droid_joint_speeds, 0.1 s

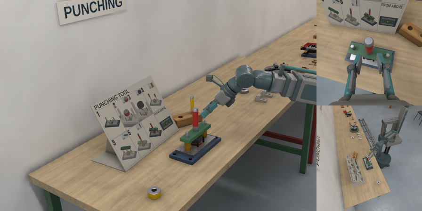R joints 57 104 19 28 -13 -62 -161, 363 -562 1046, 19 -66 -73, -96 -28 0, 37. Torso joints 603. Base. Camera 1608 158 1686, -73 -57 -39, -60 80 -6

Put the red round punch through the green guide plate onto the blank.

[-0.06, 0.31, -0.027, -0.028, -0.01, -0.32, -0.02, 0.62, 0.000, 0.000, 0.000, 0.00]
